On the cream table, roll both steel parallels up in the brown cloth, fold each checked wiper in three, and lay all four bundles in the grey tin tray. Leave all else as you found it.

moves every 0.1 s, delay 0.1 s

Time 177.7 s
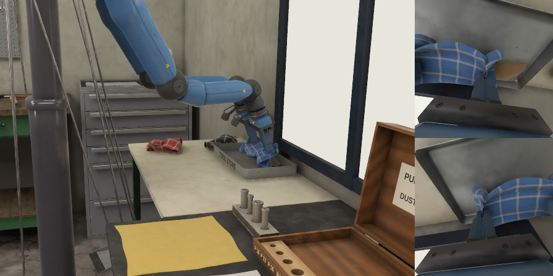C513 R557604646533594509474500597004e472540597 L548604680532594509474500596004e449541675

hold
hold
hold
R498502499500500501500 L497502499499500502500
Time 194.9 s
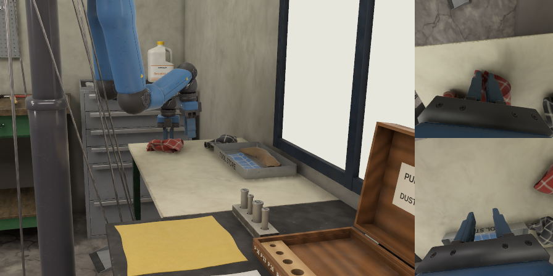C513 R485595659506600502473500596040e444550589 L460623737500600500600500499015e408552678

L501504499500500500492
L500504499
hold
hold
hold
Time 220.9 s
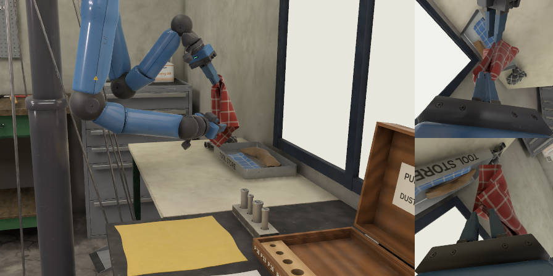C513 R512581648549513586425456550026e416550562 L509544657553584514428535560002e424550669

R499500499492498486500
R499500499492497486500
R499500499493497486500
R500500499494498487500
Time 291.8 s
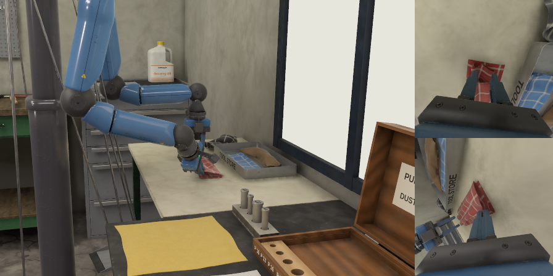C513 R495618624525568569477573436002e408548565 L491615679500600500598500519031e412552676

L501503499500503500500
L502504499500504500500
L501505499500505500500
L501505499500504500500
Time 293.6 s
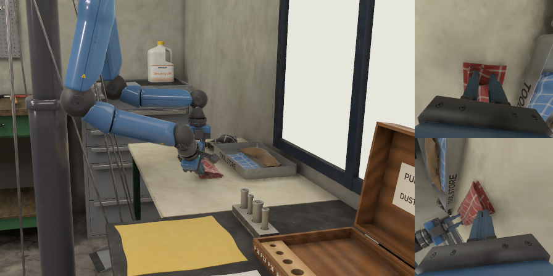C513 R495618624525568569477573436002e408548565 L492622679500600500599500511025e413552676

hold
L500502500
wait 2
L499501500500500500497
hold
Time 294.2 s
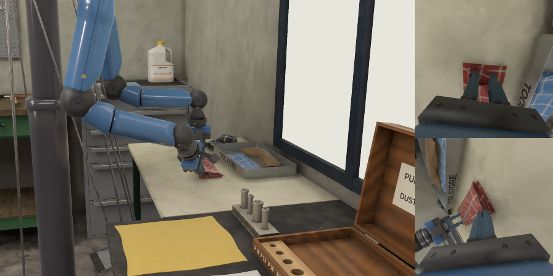C513 R495618624525568569477573436002e408548565 L492622679500600500599500511025e413552676

L500502500
hold
hold
L499501500
L500501500500500501496
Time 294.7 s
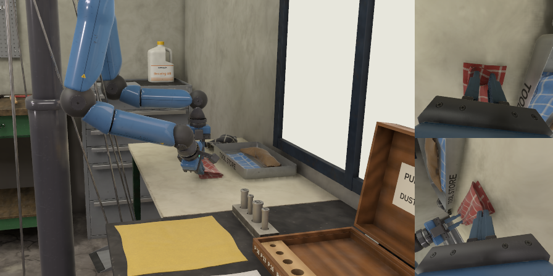C513 R495618624525568569477573436002e408548565 L492622679501600500599499511022e413552676

hold
L501501500500500500497
L501502500
L501501500500500500497
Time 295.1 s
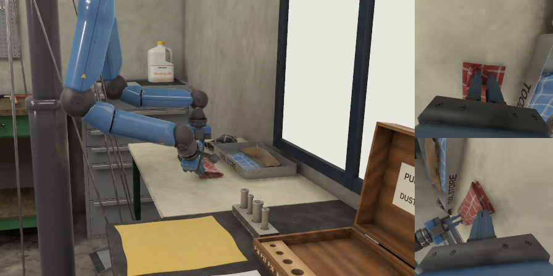C513 R495618624525568569477573436002e408548565 L493622679500600500599500511015e413552676

L501501501
L501501501500500500494
L502501500500500500494
L502501500500500500495
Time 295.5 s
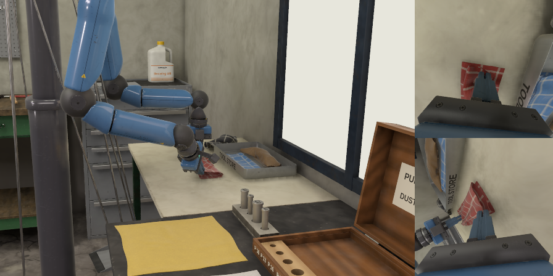C513 R495618624525568569477573436002e408548565 L493622679500600500599500511003e414552676

L503501500
L503501501
hold
L500501500
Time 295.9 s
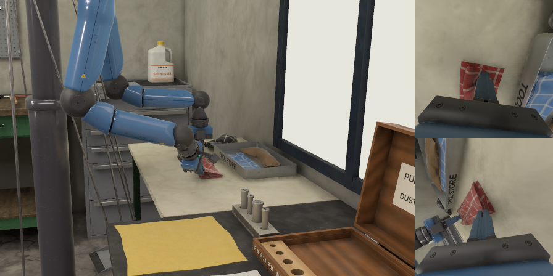C513 R495618624525568569477573436002e408548565 L494623679500600500599500511000e415552676

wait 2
R501496501499500502500 L499496500500500500510
R502492501498500505500 L499491501500501500520
R503490501498500507500 L499489501
R503489501498500507500 L498488500501500500500
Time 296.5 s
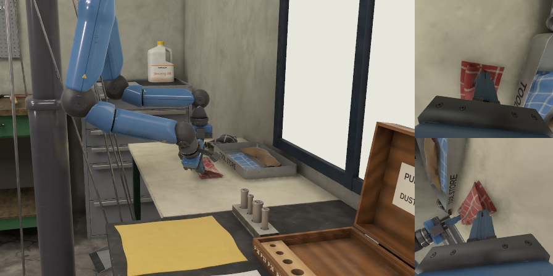C513 R495616624522570568475572435002e409549565 L494621679500600500599500511007e415552676

R503489502498500507500 L497488498501499498500
R503490502497500508500 L495489496502499494500
R504491502497499508500 L493491493503498489500
R504491502498499507500 L492491491504496486500
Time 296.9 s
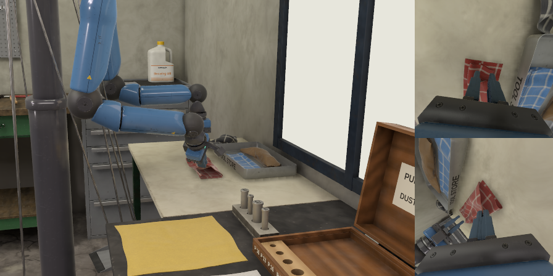C513 R497612624514574566466566433002e413550566 L493616678505600502599495511020e410552676

R504491502498500506500 L492491490504496484500
R504492503498500506500 L492493489504497483503
R505493503498500506500 L492496490504497484500
R504495502498500505500 L493497492504497485500
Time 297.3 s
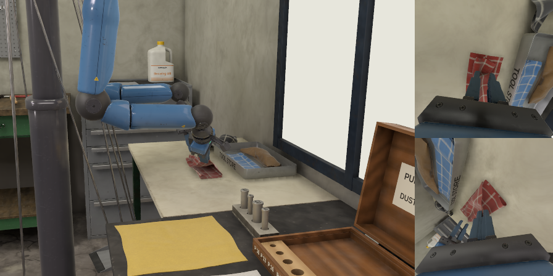C513 R499608625506577564460561431002e419551568 L489612674528596508594471516020e393551677

R504495502498500505500 L495498492503497486500
R505495503499500505500 L495500491503498486500
R505495503499500504500 L495501491503499485500
R504496502498500504500 L494501491503499485500
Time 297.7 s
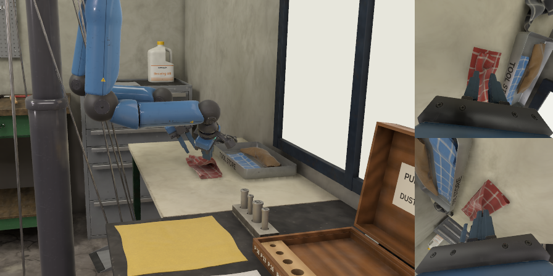C513 R501605627500578562456556430002e424552569 L486611670548586514585450518023e381549682

R504496502499500503500 L494501492503499486500
R504496502499500503500 L495501492503498487500
R504496501499500503500 L496500492503498488500
R504497501499500503500 L497501493502499489500
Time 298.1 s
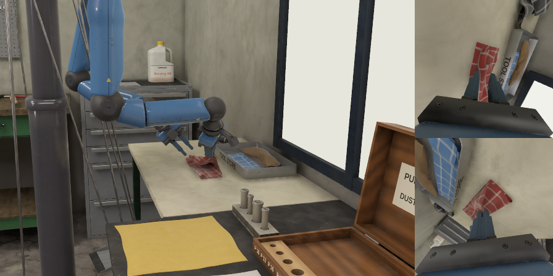C513 R503604627496579561453552429002e428552570 L484611666566573518571432517023e376546690

R503498501 L497501495502499491500
R502498501499500501500 L498500496501499493500
hold
R500499500 L499500500500500499500
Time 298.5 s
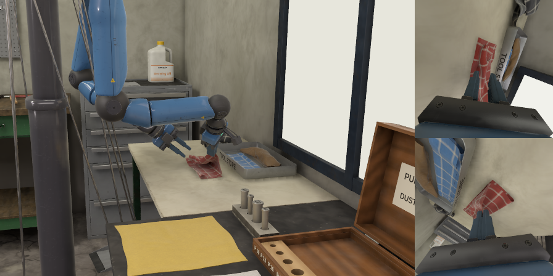C513 R504603628493580560451550429002e431552571 L482612664575562521560422516023e378546696

hold
R500500500 L500500500
hold
hold
L501498495500501500495
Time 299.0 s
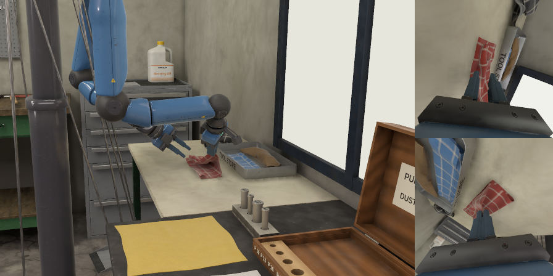C513 R504603628493580560451550428002e431552571 L482612664576562521560421516023e378545696

L502497490500503500500
L503497486500504499500
L504496483500505499500
L504496483500505500500
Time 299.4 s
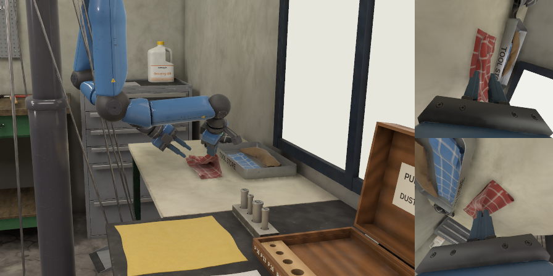C513 R504603628493580560451550428002e431552571 L483611659577561517560421513021e380546697

L504497483500505499500
L504498484499505499500
L504499486497504499500
L504499489493500498500
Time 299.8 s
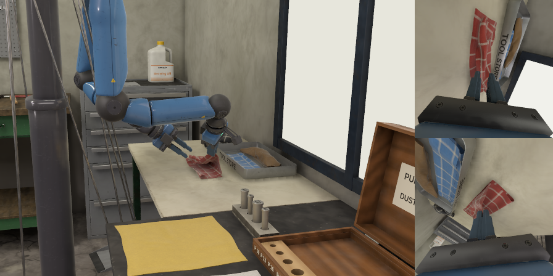C513 R504603628493580560451550428002e431552571 L484610652579560511560420510018e383547697

L504500490489496498497
L504500491486495498500
L504501491485494498500
L505501492484494497500
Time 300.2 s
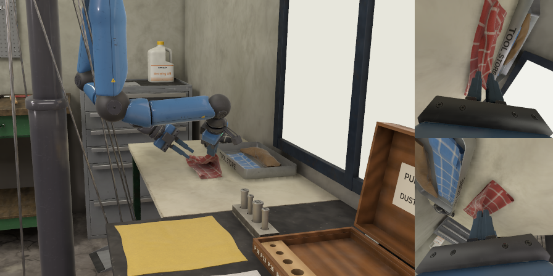C513 R504603628493580560451550428002e431552571 L486610647580560505556422527015e384547696

L505500492484494497500
L505501493485494498500
L506501493487495498500
L506501494490496498500
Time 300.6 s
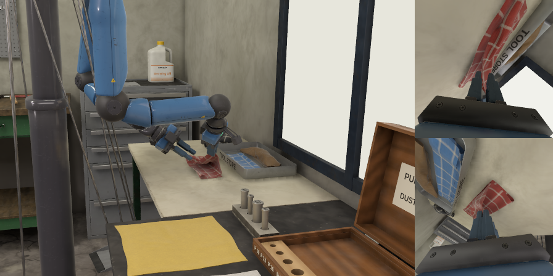C513 R504603628493580560451550428002e431552571 L488610644582558499551429548015e384548694

L506502496493497498500
L507504497
L508505498499500500500
L511506499
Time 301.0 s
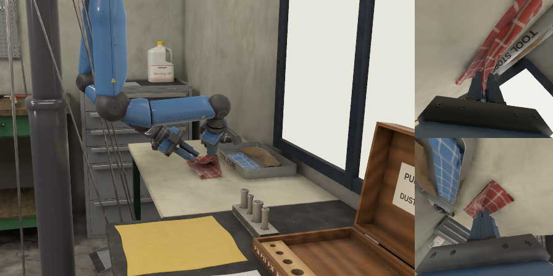C513 R504603628493580560451550428002e431552571 L491611642583556496547434558015e386548692

L513508500
L512508501
L509506500
L505504500
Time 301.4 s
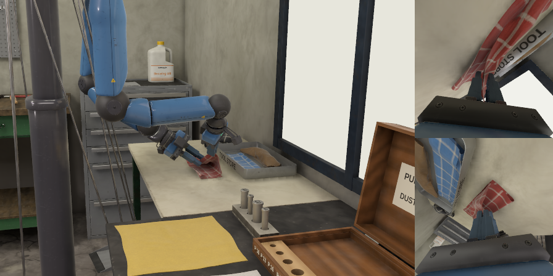C513 R504603628493580560451550428002e431552571 L497615642583556496548434558015e389550688

L501501500
hold
hold
L500500500500500500497
L500500500500500500496
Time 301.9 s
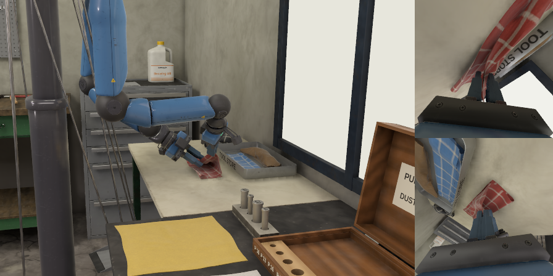C513 R504603628493580560451550428002e431552571 L497616642583556496548434558015e390550687

hold
hold
hold
L499500500500500500497
hold
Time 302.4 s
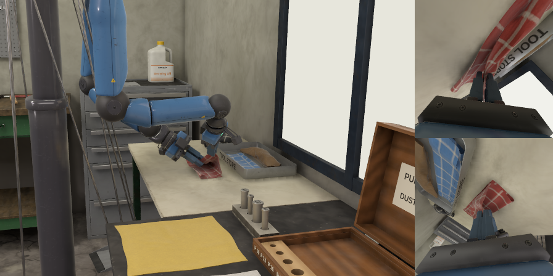C513 R504603628493580560451550428002e431552571 L497616642583556496548434558006e390550687

L500500500500500500497
hold
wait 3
L500500500500500500509
hold
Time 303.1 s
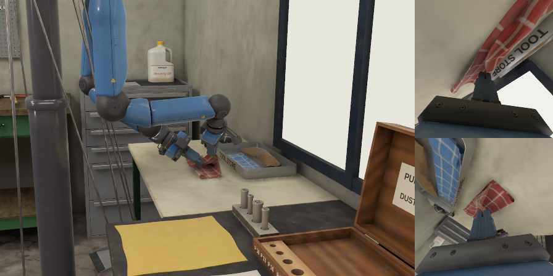C513 R504603628493580560451550428002e431552571 L497616642583556496548434558002e390550687

hold
hold
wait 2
L500498500501500500500
L501497500503501502500
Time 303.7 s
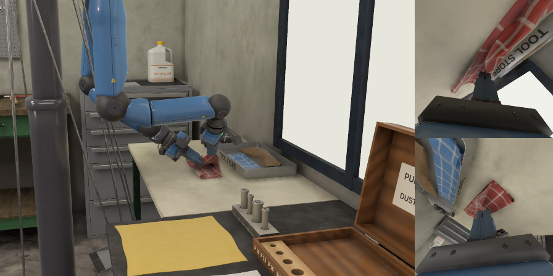C513 R504603628493580560451550428002e431552571 L497616642583556496548434558002e390550687

L501496501504502503500
L501495502505502503500
L501495502505502502500
L502496502505502502500
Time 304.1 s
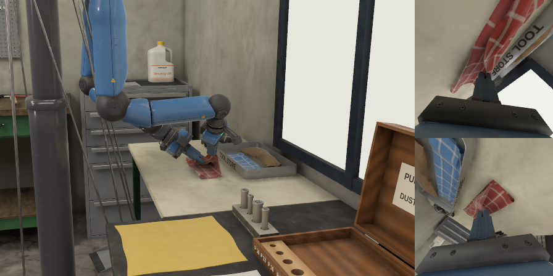C513 R504603628493580560451550428002e431552571 L498614642581559497551432553002e390550687

L502496502505502503500
L502495502506502503500
L501495502506502503500
L501495501505502503500
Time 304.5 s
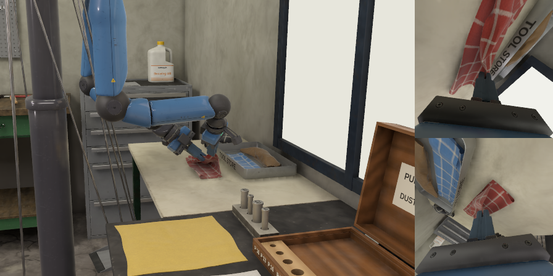C513 R504603628493580560451550428002e431552571 L499612643578562500556430544002e390550686

L502495501505502503500
L502495502505503503500
L501495503505503503500
L501496503505502503500
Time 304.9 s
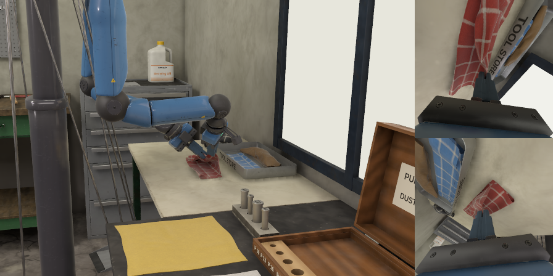C513 R504603628493580560451550428002e431552571 L499610644575566502561429536002e391550685

L501496502505502503500
L501495502504502504500
L501496504504502504500
L500497504504502504500
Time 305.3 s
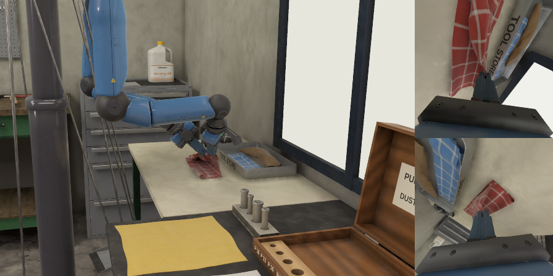C513 R504603628493580560451550428002e431552571 L500608645572569505565430530002e392551685

L500497504503502504500
L500497504503502504500
L500497505503502504500
L500497505503502504500
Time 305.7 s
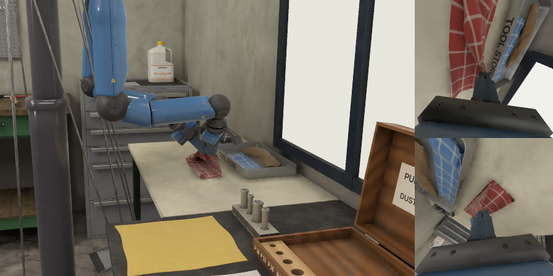C513 R504603628493580560451550429002e431552571 L500607647568573506570433523002e392551684

L500497505504502503500
L499497505504501503500
L499497506503501503500
L499498507503501503500
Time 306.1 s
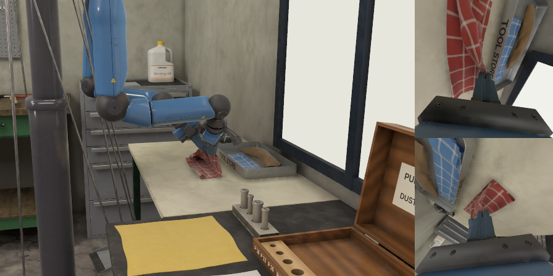C513 R504603628493579561451550429002e431552571 L500605648565576508574435517002e393551683

L498498507503501503500
L499498507503501503500
L499499508502500503500
L498499507
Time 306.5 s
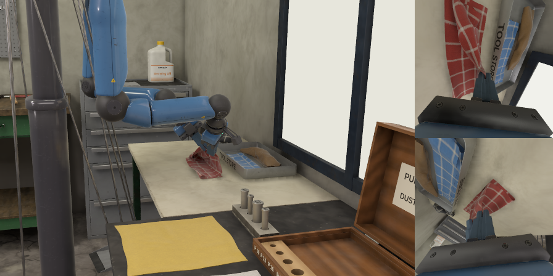C513 R504603628493579561451550429002e431552571 L500604651561578509577438513002e393551682

L498499507500499502500
L498499508
L498499507501499502500
L497500507
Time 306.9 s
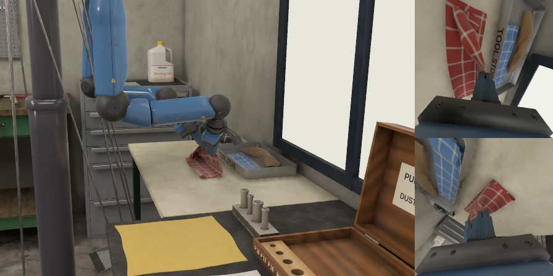C513 R504603628493579561451550429002e431552571 L500604653559580509579440514002e393551682

L498500507500499501500
L498499508500499501500
L498499508500499501500
L498500507500499501500
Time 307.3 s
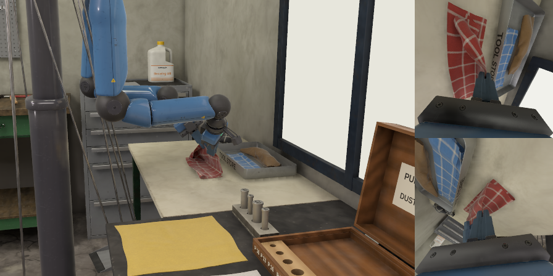C513 R504603628493579561451550429002e431552571 L499604656558581509580442514002e392551682

L498500507501498501500
L498499507501499501500
L498499507500499501500
L497500508
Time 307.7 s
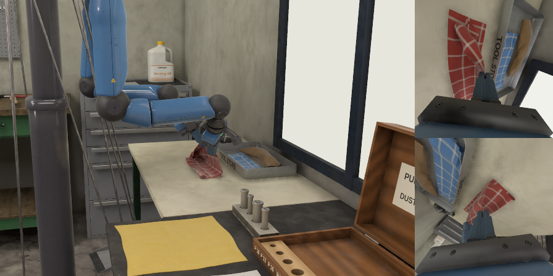C513 R504603628493579561451550429002e431552571 L499603658557582510581443515002e391551681

L497501508500499501500
L498500507501499502500
L498500507
L498500508500499501500
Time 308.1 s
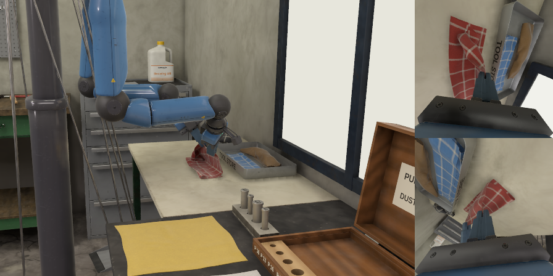C513 R504603628493579561451550429002e431552571 L498603661555583510581444516002e390551681

L497500508
L497500507501499501500
L498500506
L499499505
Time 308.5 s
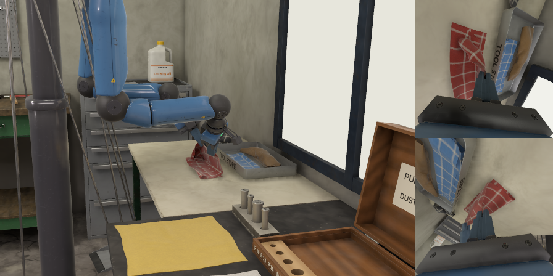C513 R504603628493579561451550429002e431552571 L497603663554584510582445516002e389551681

hold
hold
hold
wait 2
L499500504500499501500
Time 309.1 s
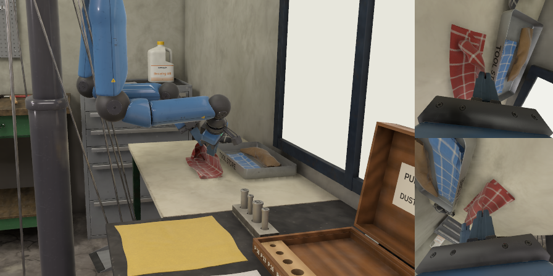C513 R504603628493579561451550429002e431552571 L497603664554584510582445516002e389551680

L499500506
L499500507
L498500508501500501500
L498499508501500502500
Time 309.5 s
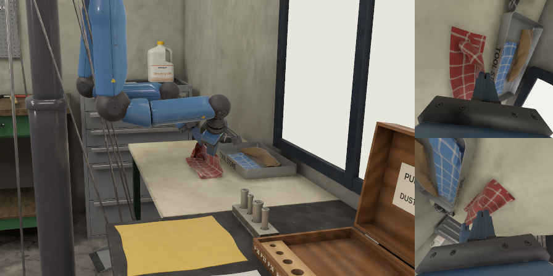C513 R504603628493579561451550429002e431552571 L497603665553584510583446517002e389550680

L498499507
L499499507500499501500
L499500507
L499500507500500501500
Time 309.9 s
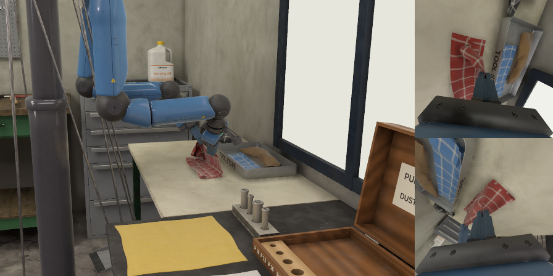C513 R504603628493579561451550429002e431552571 L497603667551585510584448516002e389550679

L499499507
L499499507500500501500
L498499507
L499499507501499501500
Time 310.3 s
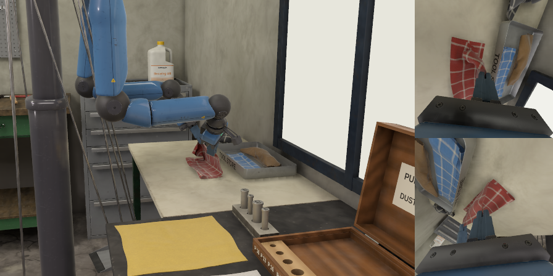C513 R504603628493579561451550429002e431552571 L496603670550586509585449516002e388550679

L499499507501499502500
L499500507
L499500507500500501500
L498499507500500501500
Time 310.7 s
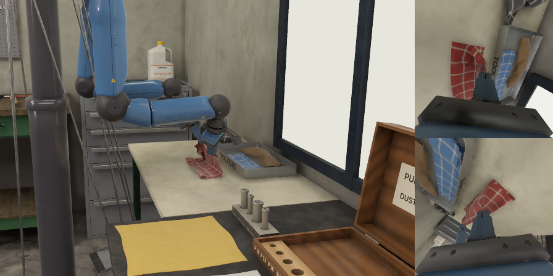C513 R504603628493579561451550429002e431552571 L496603673548587509586451516002e389551678

L498499507
L499500507501499501500
L499499507500499502500
L499499507
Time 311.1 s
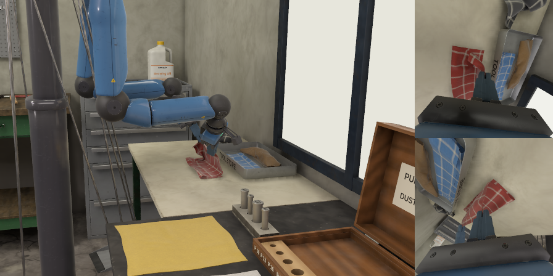C513 R504603628493579561451550429002e431552571 L496602675547588508586452516002e388551677

hold
L500500502501500500500
hold
hold
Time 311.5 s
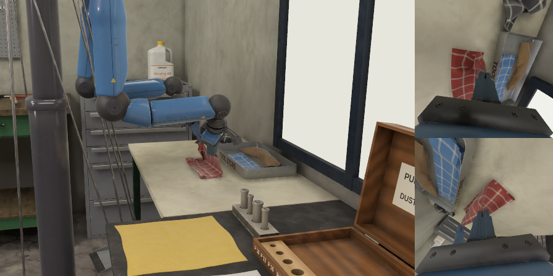C513 R504603628493579561451550429002e431552571 L496602676546588508587453517002e389551677

L499500502
L499500504
L499500507500499501500
L499500508
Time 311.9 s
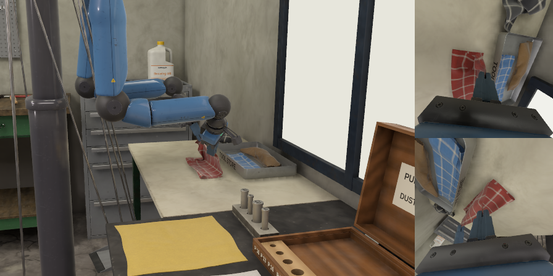C513 R504603628493579561451550429002e431552571 L496602677546588508587453516002e389551677

L500500507501500501500
L499500507501500501500
L499501507
L499501507500499501500
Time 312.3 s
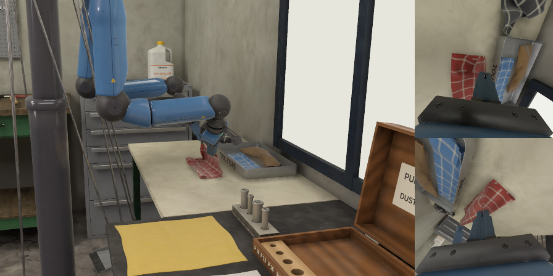C513 R504603628493579561451550429002e431552571 L496602680545589508588455516002e389551676

L499500507
L498500507
L498500507501500501500
L499500507
